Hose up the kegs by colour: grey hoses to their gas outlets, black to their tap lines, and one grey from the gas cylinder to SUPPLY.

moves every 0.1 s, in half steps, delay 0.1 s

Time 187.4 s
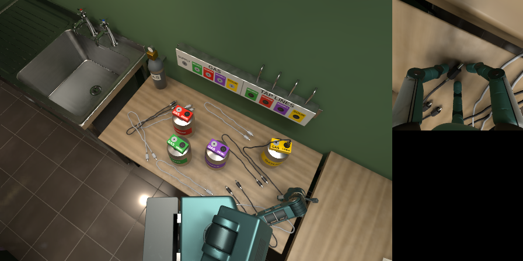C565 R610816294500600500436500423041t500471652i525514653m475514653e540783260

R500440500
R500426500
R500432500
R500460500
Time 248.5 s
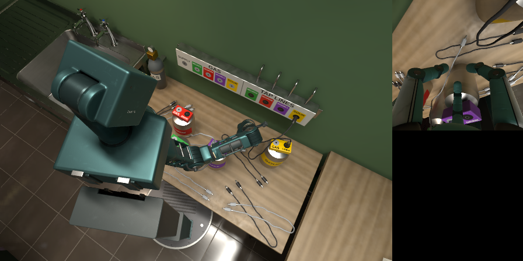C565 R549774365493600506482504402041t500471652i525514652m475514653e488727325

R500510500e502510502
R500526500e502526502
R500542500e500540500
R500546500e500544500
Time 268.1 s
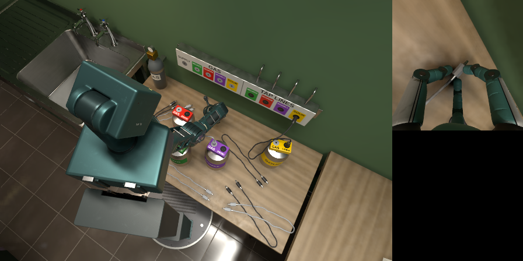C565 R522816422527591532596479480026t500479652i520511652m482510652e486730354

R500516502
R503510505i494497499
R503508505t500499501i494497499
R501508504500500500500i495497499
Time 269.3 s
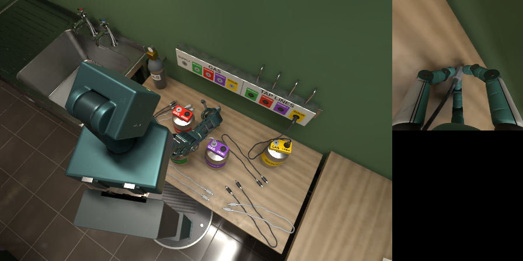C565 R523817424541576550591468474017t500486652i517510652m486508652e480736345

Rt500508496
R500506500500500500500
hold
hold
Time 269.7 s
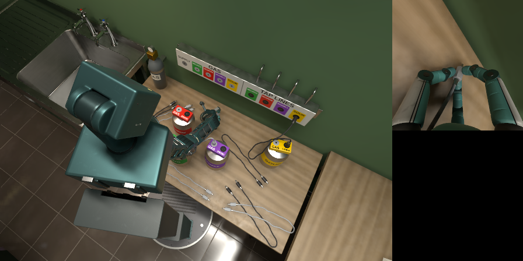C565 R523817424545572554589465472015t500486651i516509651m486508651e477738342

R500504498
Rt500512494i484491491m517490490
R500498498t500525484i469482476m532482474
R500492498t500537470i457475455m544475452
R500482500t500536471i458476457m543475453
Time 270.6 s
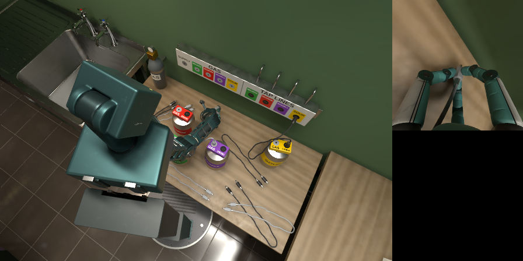C565 R523812423544572553590465472012t500488650i515508650m488507650e475740340

hold
hold
hold
R498478498498496500500
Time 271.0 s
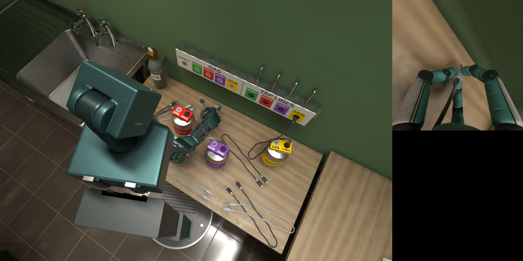C565 R523810423544572553590465472012t500488650i515508650m488507650e474740339

R493452497498494500500
R491422494498492502500
R486404491500490500500t500529480i464480469m536479467
R484390493509492492500t500532476i461478463m539477460
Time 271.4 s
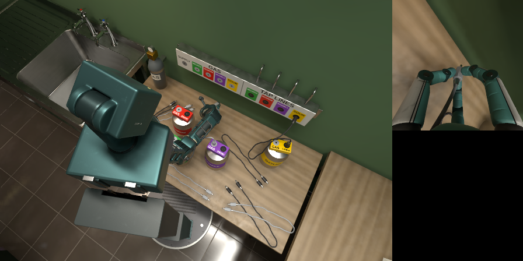C565 R521799423541573554591466477012t500488650i515508650m488507650e473741337

R480386492519494484500t500535471i458476456m542475453
R476382495528498478500t500537470i457475453m543475451
R475382497533500473500
R477388499535500472500m543475451
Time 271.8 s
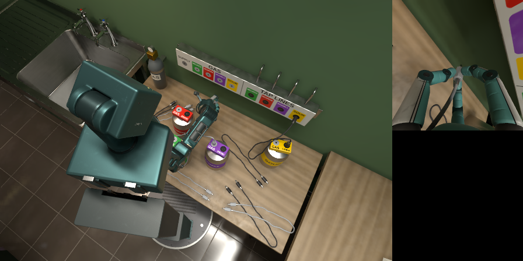C565 R517772421549556567586457473012t500488650i515508650m488507650e464744326

R480398502533500473500
R487414507530502477500
R492432510525502483500
R500454512516500489500
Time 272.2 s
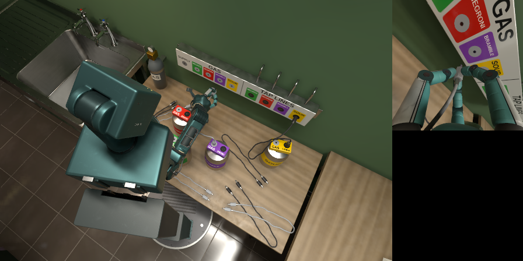C565 R514755422556535575579451464012t500488650i515508650m488507650e460745321

R503472516509500492500
R505486515505500495500t500535472i458476456m542475454
R504496509t500531478i462478465m538477463
R503500504t500526482i466481471m534479470
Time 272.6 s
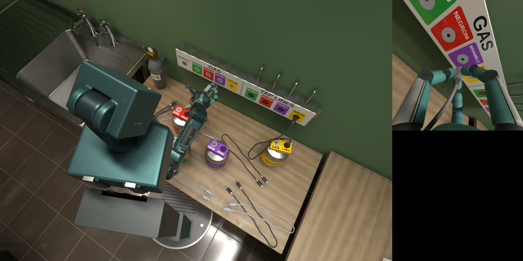C565 R515749425558527577577450460012t500488650i515508650m488507650e460745321

Ri466481472m534479470
Rm534479470
R500500500
hold
Rm534479470
Rm534479470
Rm534479470
R502500502m534479470
R509500513m534479470
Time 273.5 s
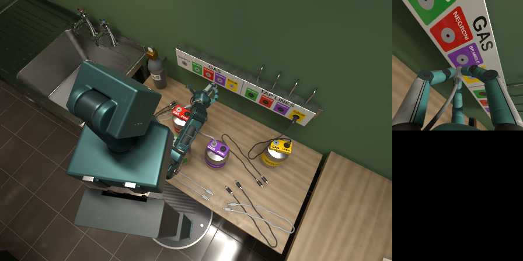C565 R515749425558527577577450460012t500488650i515508650m488507650e460745322

R515500521498500502500m534479470
R513500524m534479470
R510500516m533479470
R506500511i466481471m533479470
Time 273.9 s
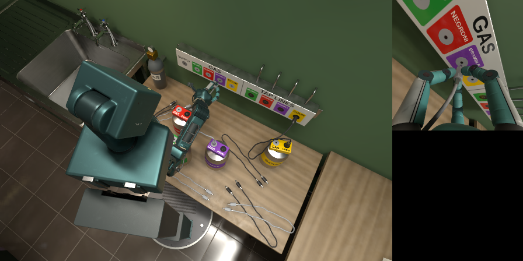C565 R517749429557528577577450461012t500488650i515508650m488507650e462745325

R506498509m533479470
R506498509m533479470
R506500509m533479470
R506500509m533479470
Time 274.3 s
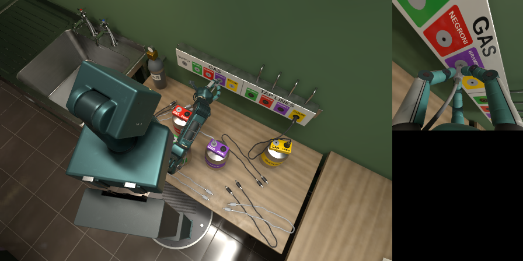C565 R518749431557528577577450461012t500488650i515508650m488507650e464744327

R504500509t499528481i464480469m535478467
R504500509t499532476i461478462m539476460
R504500507t499535472i458476456m541474454
Rt499536470i457475453m543474451
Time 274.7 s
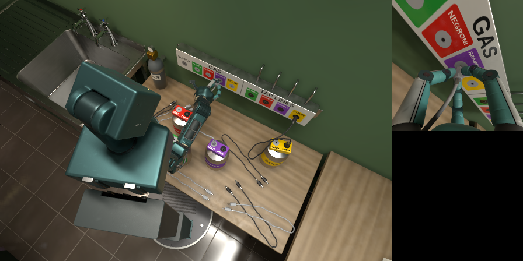C565 R519749432557528577577450460012t500488650i515508650m488507650e464744328

Rt499536470m542474451
R504500507m542474451
R507500513t499536471m542474452
R512500518t499536471m542474452
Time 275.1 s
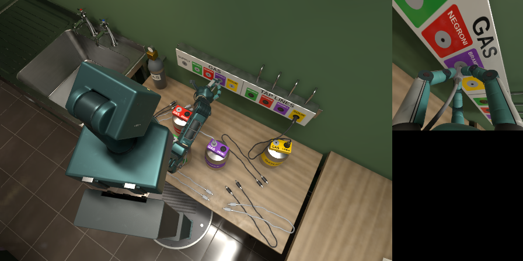C565 R519749432557528577577450460012t500488650i515508650m488507650e464744328

R515502521t499536471m542474452
R515502523t499536471m542474452
R518502529t499536471m542474452
R521502532t500536470
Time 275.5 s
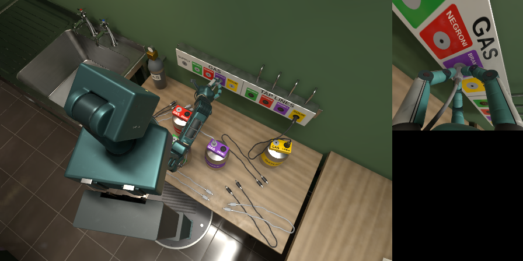C565 R520749433557528577577450461012t500488650i514508650m488507650e466744330

R521502530
R520502529
hold
hold
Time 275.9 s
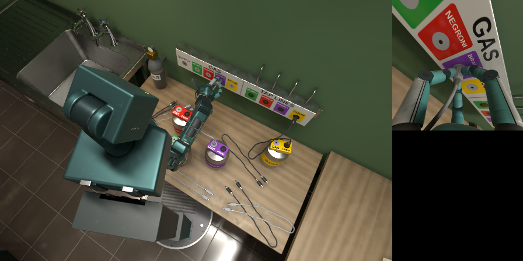C565 R520749434557528577577450461012t500488649i514508650m488507650e466743331

hold
R512502520
R507500513
R503500505500500500500
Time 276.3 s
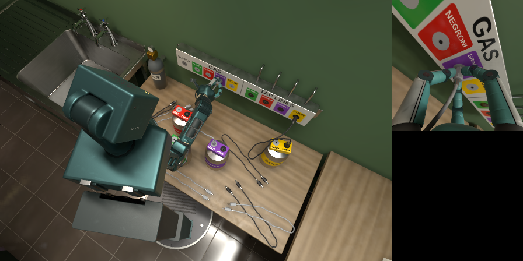C565 R520749434557528577577450461012t500488649i514508650m488507650e466743331

R500500500
R497500496
R495500495
Rt500533475i460477460m540477459
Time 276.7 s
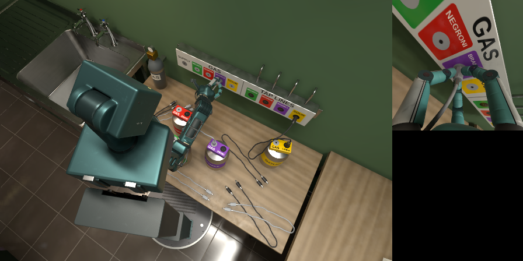C565 R520749434557527577577450460012t500488650i515508650m488507650e465744330

R495500495t500530478i463478465m537478464
Rt500533474i459477459m541477458
Rt500537469i457475452m543475451
hold
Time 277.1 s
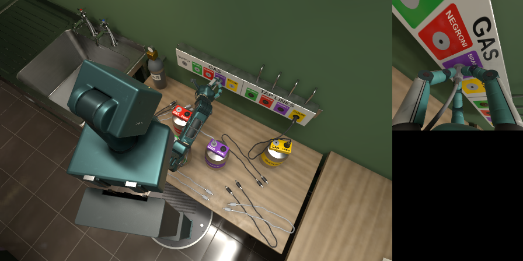C565 R520749434557527577577450460012t500488650i515508650m488507650e465744329

Rt500536470
Rt500529479i464479467m536479466
R498500498t500511494i485492492m515491492
R498500500t500499500i500500501m500500501
Rt500499500i501500500m499500500
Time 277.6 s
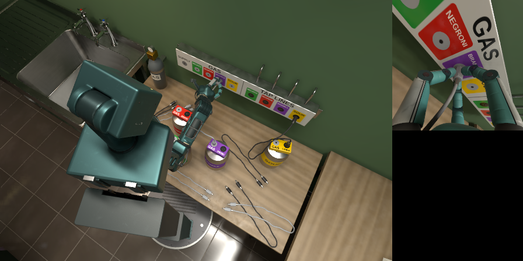C565 R520749434557528577577450460014t500487650i515509651m487507651e465744330

Rt500499499i501501499m499500499
R500500502t500499499i501501499m499500499
R498500498t500494500i505503500m495503500
R492496489t500490502i508505501m492505501
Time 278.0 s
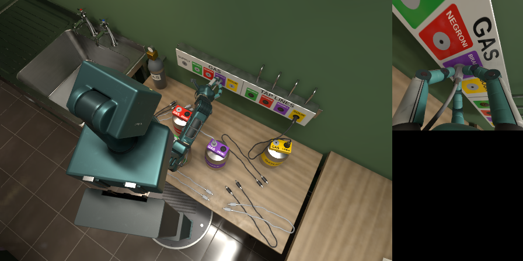C565 R520749434557528577577450461019t500484650i517510651m485509651e465744330

R485494479t500491502i506504501m492505501
R482492471t500494502i502501501m495503501
R481486469i500500501
R481472467
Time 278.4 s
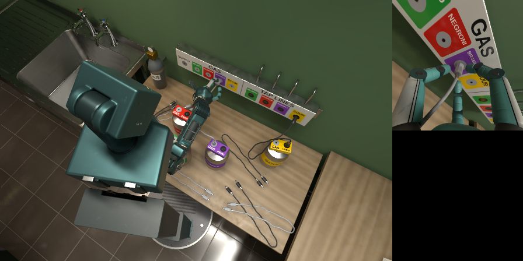C565 R517748429557528577577450461037t500474652i524514652m477513652e463744327

R478458464t500499500
R481446467
R484436473
R487424478
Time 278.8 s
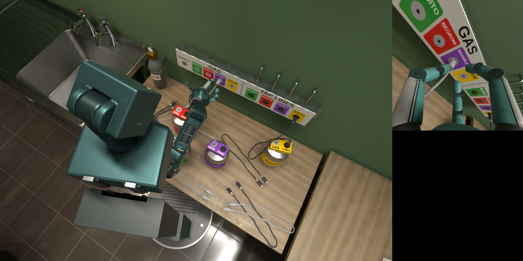C565 R512737422557528577577450461038t500473652i523514652m476514652e461745323

R489418484
R491428487
R494448491
R497472495
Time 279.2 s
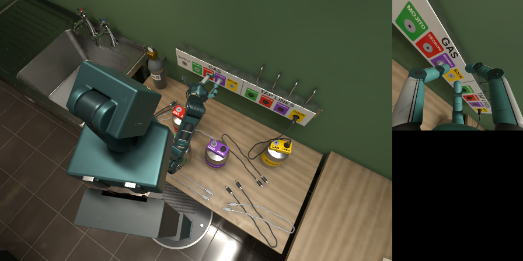C565 R511724419557528577577450461038t500473652i523514652m476514652e464744327

hold
hold
hold
R513510483499508506500t500505500i496498500m504498500
R525522462499518513500
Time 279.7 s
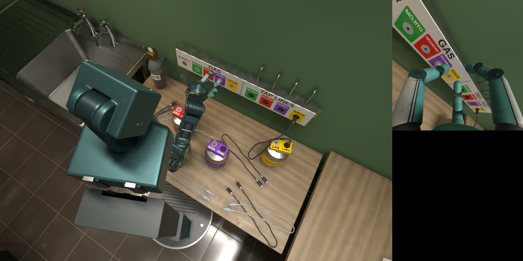C565 R511721418557528577577450460037t500473652i523513652m477514652e465744329

R540536439498530519500t500505500i496498500
R551544420499540525500t500504499i494497498m505497498
R559552408500546529500t500514494i482489491m518490491
R562554406500548529500t500502499i497498499m503499499
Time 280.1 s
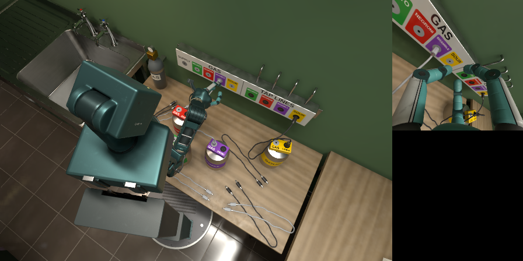C565 R520729404568538562573461444023t500480652i517510651m483510651e461745321

R564556403500548529500t500496502i505503503m496503503
R564558403502548528500
R564558403502548528500
R564558405502548528500
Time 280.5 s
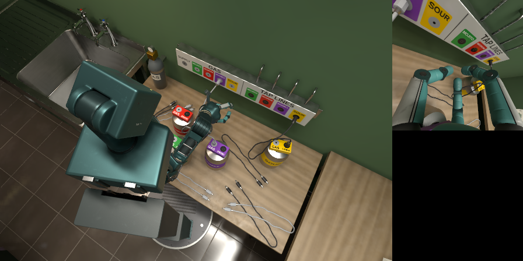C565 R532740386575551541559474424022t500480652i517510652m483510652e458746316

R564560405501550526500
R562562406501550526500
R558566406502548528500
R554570407502546528500
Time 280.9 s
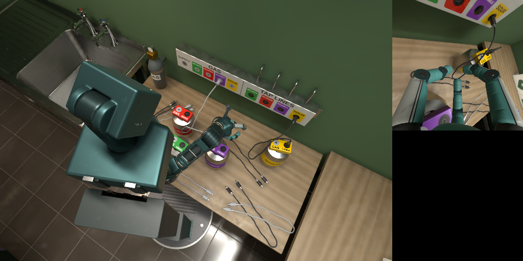C565 R545753366573566516534484407025t500479652i518510653m482510652e457746316

R549576408503546526500
R545582411503544524500
R541588414503542524500
R540594418503540524500
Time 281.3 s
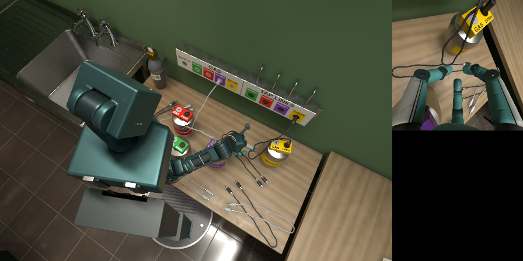C565 R556771344559580494502491400025t500479652i518510653m482510652e463745316

R540596426501538524500
R542596436499538525500
R542592444497534523500
R539584453494526520500
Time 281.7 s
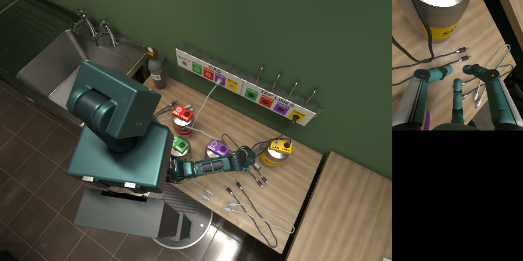C565 R563789331543589482479490403025t500479652i518510653m482510652e470744317

R532568465491518514500
R524550477490512510500
R514530487493506506500
R509516494496502503500
